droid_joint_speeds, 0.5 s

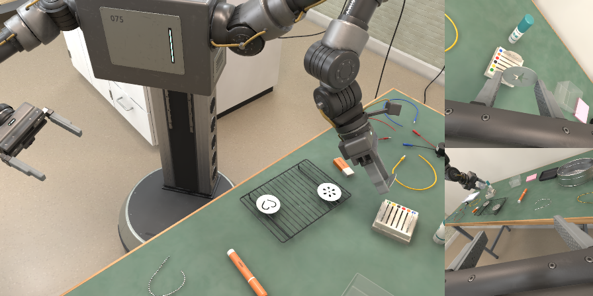R joints 63 39 -47 117 -50 7 -88, 506 -41 1027, 14 94 -31, 96 -20 -20, 110. L joints -12 134 -17 136 -55 -31 52, 359 622 969, 34 61 -72, 93 -12 34, 54. Torso joints 635. Camera 1004 447 1626, -69 -19 -69, -26 97 0

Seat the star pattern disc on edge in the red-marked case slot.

[0.00, 0.00, 0.00, 0.01, 0.00, 0.00, 0.00, 0.00, -0.88, 0.14, 0.31, -0.21, -0.54, -0.34, 0.25, 0.53, 0.002]
